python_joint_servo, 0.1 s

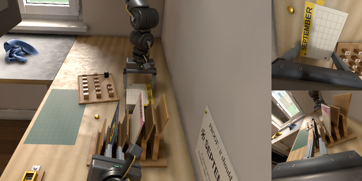R joints 60 46 -108 91 -5 39 -121, 442 -132 127, -9 95 -29, 97 1 -26, 16. L joints 83 34 -123 89 -54 -5 57, 509 305 57, 0 0 -100, -100 -3 0, 104. Torso joints 812. Base. Camera 484 -581 602, 1 84 -54, 100 1 4
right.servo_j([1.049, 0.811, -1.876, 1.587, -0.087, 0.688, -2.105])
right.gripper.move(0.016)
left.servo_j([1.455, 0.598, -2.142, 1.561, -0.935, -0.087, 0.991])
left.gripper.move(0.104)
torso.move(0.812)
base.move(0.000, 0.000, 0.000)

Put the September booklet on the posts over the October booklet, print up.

right.servo_j([1.046, 0.802, -1.874, 1.590, -0.086, 0.677, -2.102])
left.servo_j([1.453, 0.606, -2.144, 1.558, -0.930, -0.086, 0.981])
left.gripper.move(0.090)
